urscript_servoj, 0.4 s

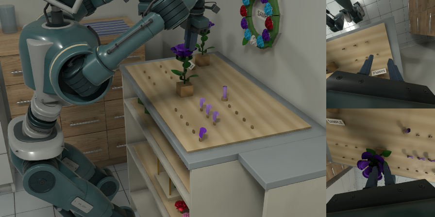R joints 128 18 -114 80 -44 81 35, 475 -38 212, -4 17 -98, 29 -94 -18, 17. L joints 100 60 -75 98 98 -112 -173, 445 324 179, 1 -1 -100, 54 84 0, 41. Torso joints 312. Base. Camera -158 -1390 713, 32 83 -45, 93 -37 -2
servoj([2.2398, 0.3078, -1.9963, 1.3916, -0.7739, 1.4134, 0.6167]) # right
rq_move(216) # right
servoj([1.7409, 1.0461, -1.3142, 1.7044, 1.7189, -1.9481, -3.0138]) # left
rq_move(160) # left
set_torso([0.312])
set_base([0.000, 0.000, 0.0000])

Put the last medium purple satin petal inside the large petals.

servoj([2.2647, 0.3605, -1.9711, 1.3926, -0.7695, 1.4878, 0.5353]) # right
servoj([1.7416, 1.0444, -1.3142, 1.7047, 1.7191, -1.9489, -3.0118]) # left
